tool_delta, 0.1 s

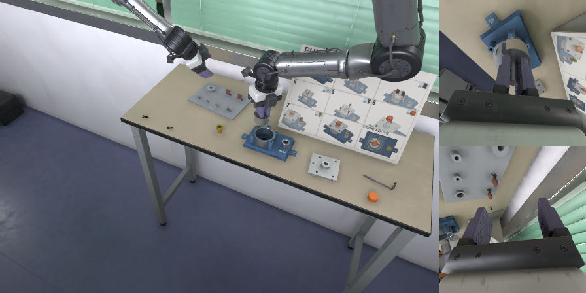R -51 641 1026, 52 77 37, -10 -37 92, 72. L 142 666 792, 1 100 7, 92 -3 39, 12. Base. Camera 798, 0 73 69, 100 0 0

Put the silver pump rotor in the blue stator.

R527521499509533504500 L478505514503494499489 B500500500
